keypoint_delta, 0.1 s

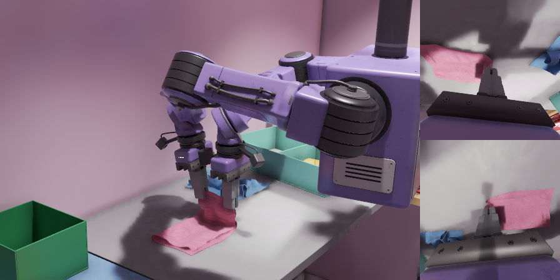R 61 554 1329, 4 100 4, -61 6 -79, 2. L -10 553 1385, 19 98 -6, 60 -7 80, 3. Base. Camera 625, 1 29 96, 100 -2 0

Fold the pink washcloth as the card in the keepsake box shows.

R476490470505498505510499513 L476490472509497509503500502 B500500500
